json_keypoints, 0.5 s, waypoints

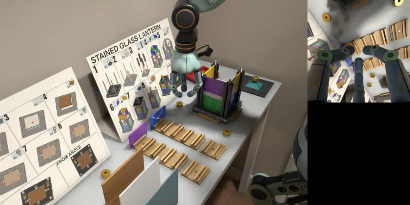R 411 102 928, -1 -3 -100, -46 89 -2, 20, tips 0 -18 147, 15 9 147, -15 9 147. Base. Camera 158 774 1396, 39 -71 -58, -89 -46 -3
{"arm": {"points": [411.9, 105.5, 1047.5, 419.6, 84.0, 928.1, 401.4, 119.3, 927.2], "thumb": [0.0, -18.0, 146.5], "index": [15.3, 8.8, 146.5], "middle": [-15.4, 9.0, 146.7]}, "base": [0.0, 0.0, 0.000]}

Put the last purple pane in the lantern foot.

{"arm": {"points": [479.1, 200.2, 1006.1, 496.6, 189.6, 886.2, 461.0, 207.3, 886.0], "thumb": [0.0, -18.5, 146.5], "index": [15.1, 8.6, 146.4], "middle": [-15.5, 9.0, 146.6]}, "base": [0.0, 0.1, 0.000]}
